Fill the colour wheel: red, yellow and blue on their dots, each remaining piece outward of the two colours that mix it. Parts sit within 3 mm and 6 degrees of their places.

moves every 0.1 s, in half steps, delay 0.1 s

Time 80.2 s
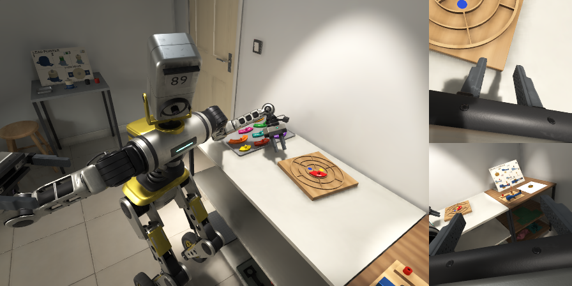C534 R424583343600507501501497400110e363643375 L588674504529577444411501455040e509665533

L403506571500512502500e411472513
L403506571500510502500e416478502
L407510569500508500500
L416518563500506500500
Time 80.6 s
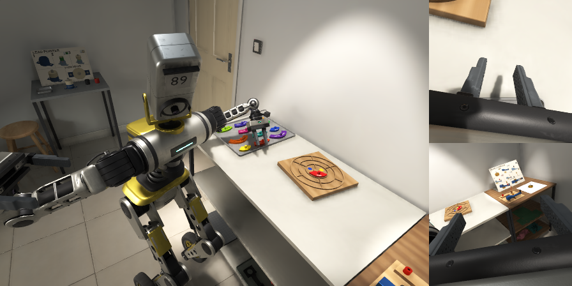C534 R424583343600507501501497400110e363643375 L568675519524578442407500463040e490660536

L428524553
L452530534500502502500
L475532516
L493522507
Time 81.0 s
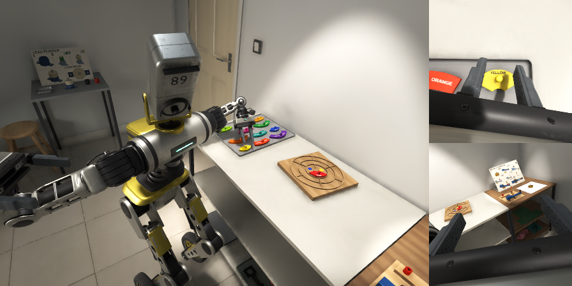C534 R424583343600507501501497400110e363643375 L552680530522578441406500465040e479659533

L498508502
hold
hold
L500514500
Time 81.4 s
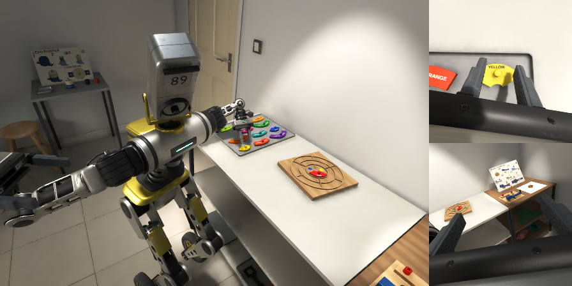C534 R424583343600507501501497400110e363643375 L551682531522578441406500466040e478660532

L500530498
L500532498
L502526500
L500514500
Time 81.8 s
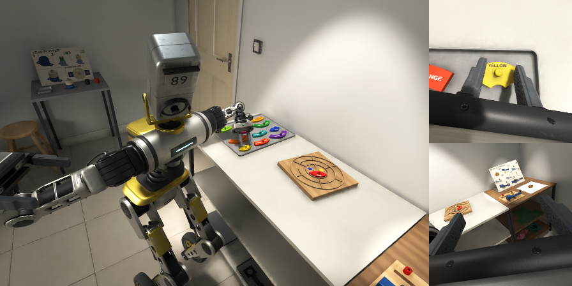C534 R424583343600507501501497400110e363643375 L551688531522578441406500466040e477661530

hold
hold
L500500500500500500487
hold
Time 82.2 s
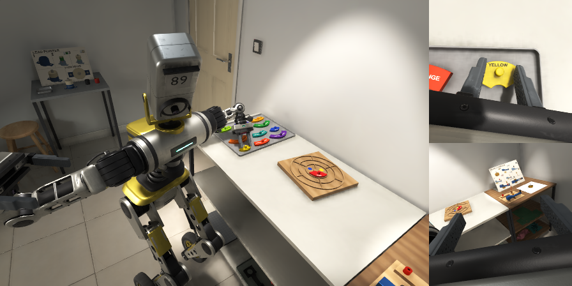C534 R424583343600507501501497400110e363643375 L551689531522578441406500466040e477662530

hold
hold
L500500500500500500473
hold
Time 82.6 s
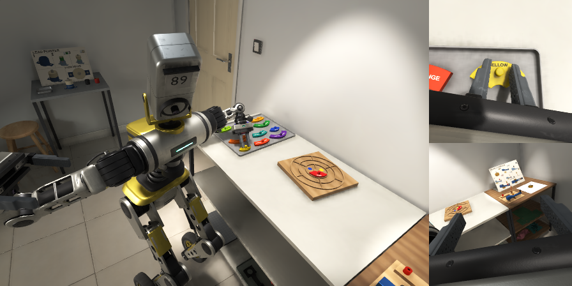C534 R424583343600507501501497400110e363643375 L551689531522578441406500466013e477662530

hold
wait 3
L502480498
L511456496500496500500e509494510
L538440482500484500500e520498512
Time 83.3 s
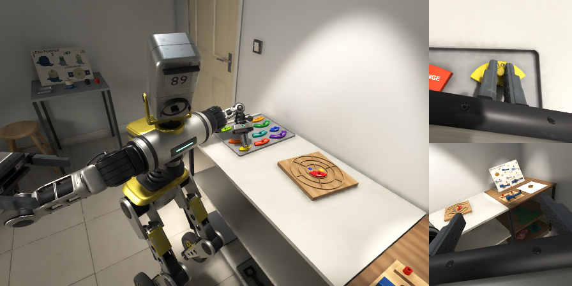C534 R424583343600507501501497400110e363643375 L552687531522578441406500465011e477661530

L567438467500470500500e532502512
L591452455500460500500e541508509
L604472449500456500500e550516506
L608486448500454498500e556518504
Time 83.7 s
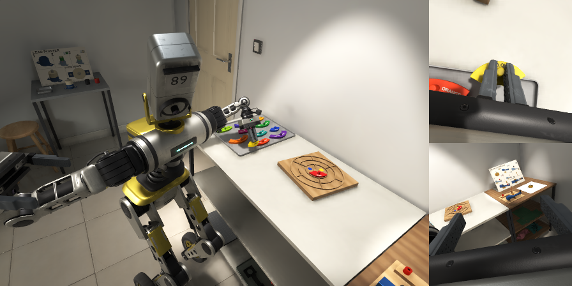C534 R424583343600507501501497400110e363642375 L564676524532578447415500448011e484661533

L610494448500452498500e563518501
L610498448500452498500
L610498448500452498500
L609498446500452498500
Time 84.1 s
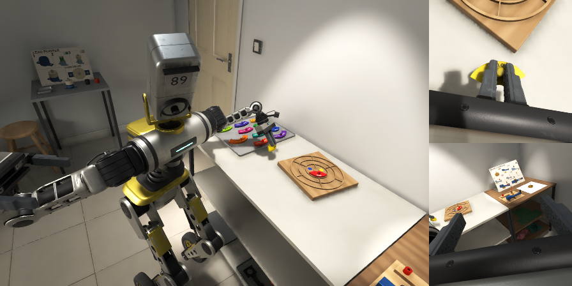C534 R424583343600507501501497400110e363643375 L588674513548578461437500422011e497665534

L607498443500452500500
L605500441500452500500
L604500439500450498500
L602500438500450498500
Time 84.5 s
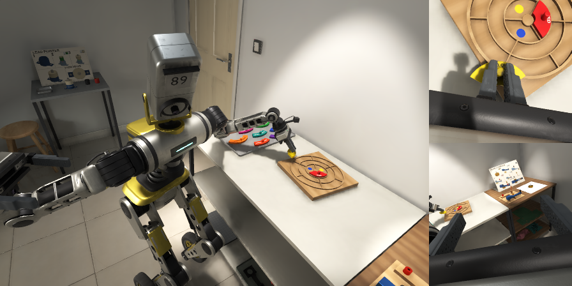C534 R424583343600507501501497400110e363643375 L611673501559578480468500405011e518663534

L601500442500452500500e620466466
L594504449500456500500
L582506457500462498500
L560510472500472498500
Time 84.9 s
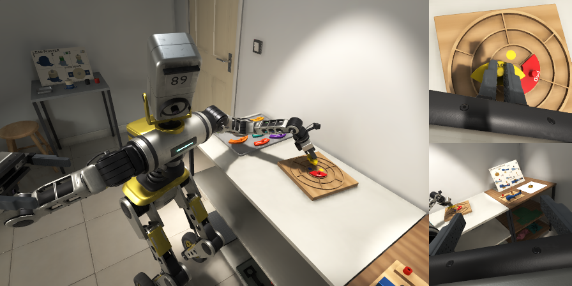C534 R424583343600507501501497400110e363643375 L632674489562578501502500400011e543656527

L539514484500482500500
L517512493
L505504497500498500500
hold
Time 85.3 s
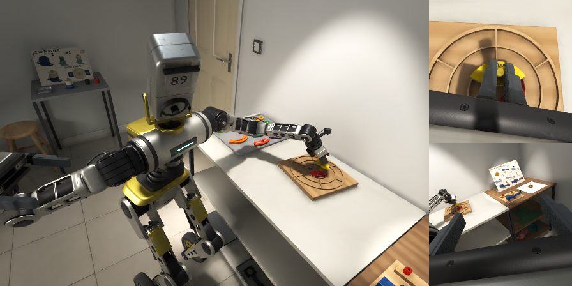C534 R425583343600507501501497400110e363643375 L641676484562578511517500401011e553652522

hold
hold
hold
L502512500
L502522500
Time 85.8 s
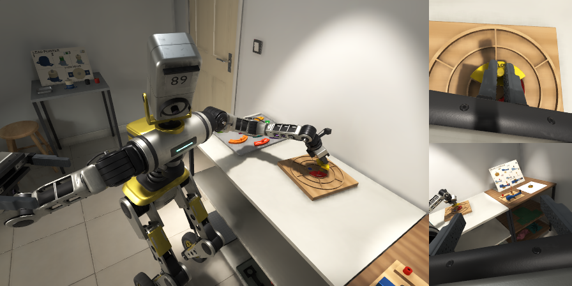C534 R424583343600507501501497400110e363643375 L641676484562578511517500401011e553652521

L502524500
L500522500
L500522498
L500520498
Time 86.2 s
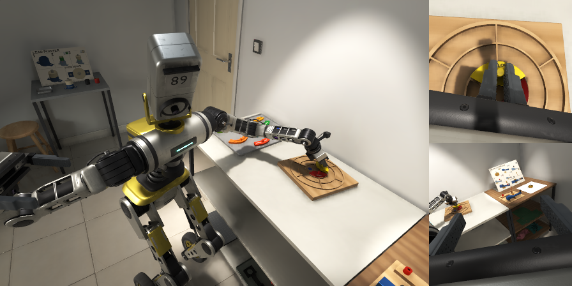C534 R424583343600507501501497400110e363643375 L642681484562578511517500401011e552654521

L500516500
L500512502
hold
L500506500
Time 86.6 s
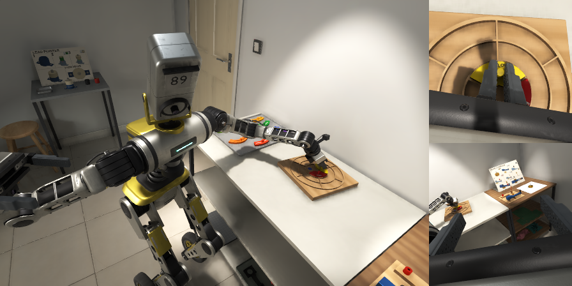C534 R424583343600507501501497400110e363643375 L642683484562577511517500401011e551655521

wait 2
L500504500502498502529
L500502500
L500498500500500500500
L500488502
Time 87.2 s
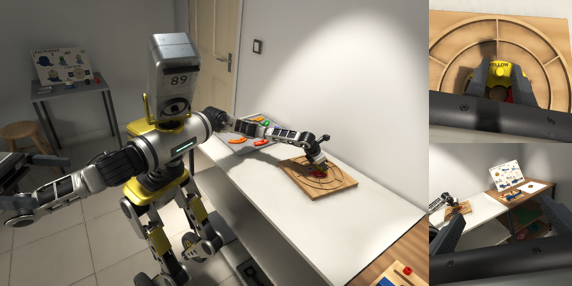C534 R424583343600507501501497400110e363643375 L642684484561578512518501402040e552655520

L499474508500498500500
L494460521500490500500
L480458557500476500500
L468466594500462498500e477478539
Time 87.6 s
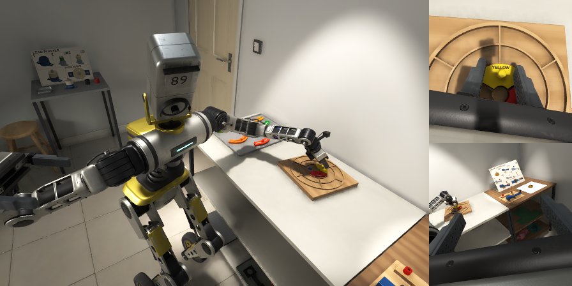C534 R424583343600507501501497400110e363643375 L641679486562578513521500402040e552653522

L462478613502452498500e470478544
L461490619502448498500e467480541
L459498621502448498500e465482539
L457502622502448498500e467472539
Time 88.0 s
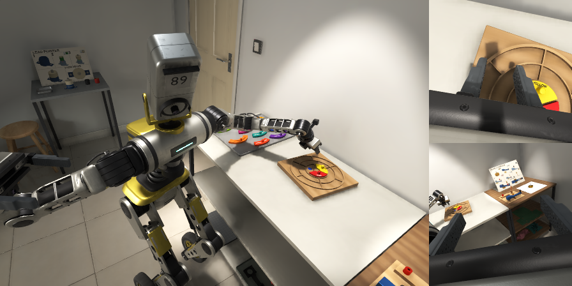C534 R424583343600507501501497400110e363643375 L634674508555577533550500414040e546649530

L457502622502448498500e470470535
L459502623502448498500e473470530
L457504622504448499500e478472525
L457502620504448499500e481480519
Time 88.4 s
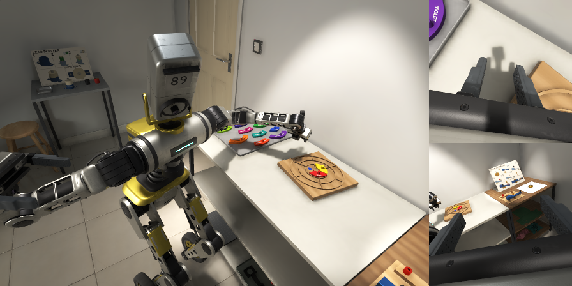C534 R424583343600507501501497400110e363643375 L625674534540576551579500438040e539644537

L457502620502448500500
L457504620502448500500
L455506620504448501500e497492504
L455508618504448499500e505476507
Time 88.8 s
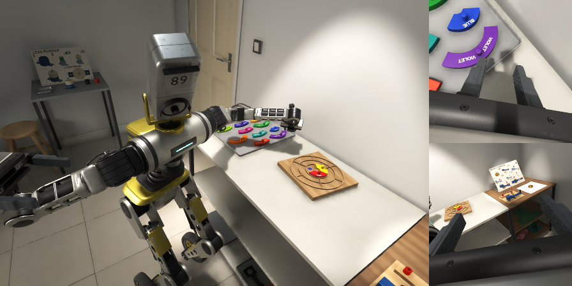C534 R424583343600507501501497400110e363643375 L615674560518575564596501472040e535642540

L461514607504454499500
L466522592504460501500
L477528563502472500500
L488530532502486500500
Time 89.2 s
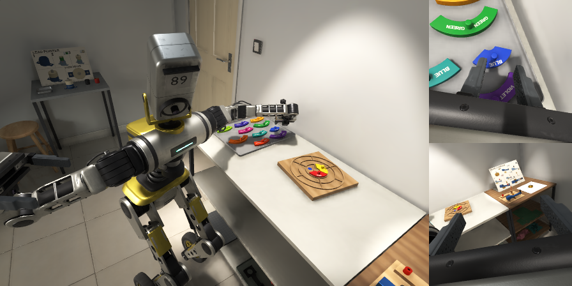C534 R424583343600507501501497400110e363643375 L607677583495573568600501506040e537638540

L496522511
hold
hold
hold
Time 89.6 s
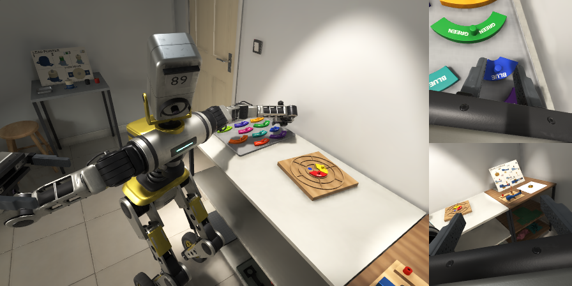C534 R424583343600507501501497400110e363643375 L605682587491573568599501513040e539638539

L498514512498500498500
L496528522
L497534516e500498500
L499530504e500490502
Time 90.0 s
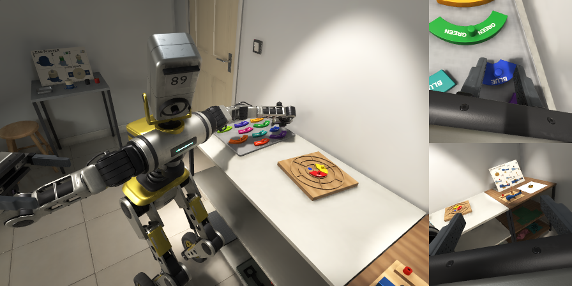C534 R424583343600507501501497400110e363643375 L605685590491573567599500513040e539639539

L500518500e500492502
hold
hold
L500500500500500500487
hold
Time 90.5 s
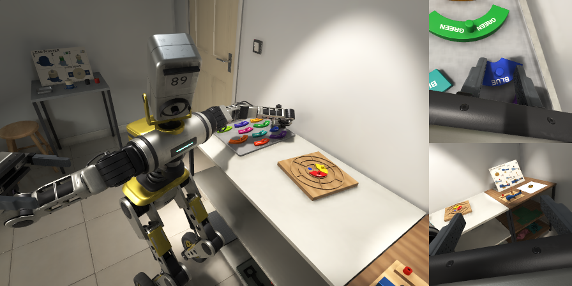C534 R424583343600507501501497400110e363643375 L605689590491573568599500513040e539638540

L500502500
hold
hold
L500500500500500500473
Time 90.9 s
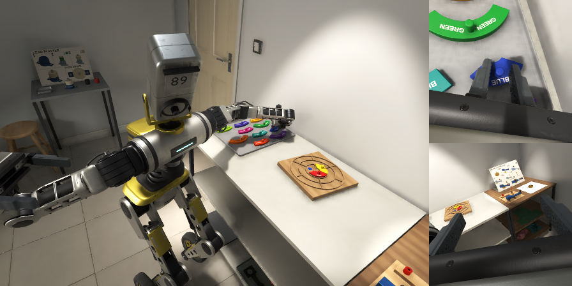C534 R424583343600507501501497400110e363643375 L605689590491573568599500513027e539638540

hold
hold
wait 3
L500478498500502500500
L501454492500508500500
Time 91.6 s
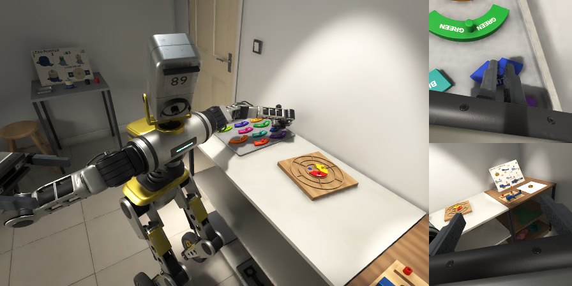C534 R424583343600507501501497400110e363643375 L605689590491573568599500513011e539638540

L507440469500524500500
L513436447500542500500
L516452432500554500500
L517474424500560500500e447522511
